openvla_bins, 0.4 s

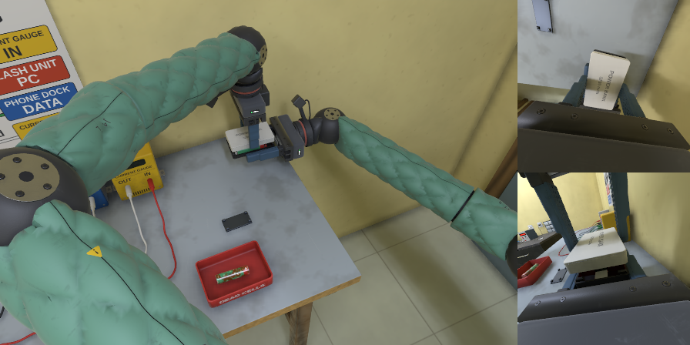R -26 -58 935, -95 26 -18, -31 -70 64, 58. L -21 -88 905, 4 66 75, -31 -70 64, 57. Camera 728, -4 -66 -75

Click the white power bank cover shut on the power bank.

127 128 128 128 128 128 111 128 136 136 128 128 128 110
